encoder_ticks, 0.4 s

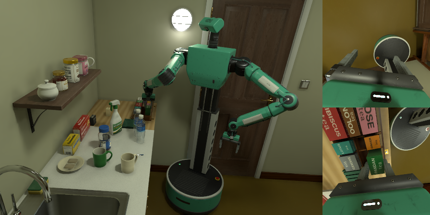R joints 82 -13 132 133 129 66 21, 252 -431 1011, 0 0 -100, -46 89 0, 41. L joints 53 60 -116 119 -144 55 -98, 290 300 882, 0 0 -100, 0 -100 0, 110. Torso joints 892. Base. Camera 1778 488 1804, -81 -42 -41, -48 87 6
2979,1896,3553,3564,3518,2799,2283,41,2649,2735,724,3407,407,2676,934,110,892,0,0,2048

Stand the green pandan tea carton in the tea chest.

2976,1898,3554,3559,3520,2799,2283,33,2649,2735,724,3407,407,2676,934,110,892,0,0,2048
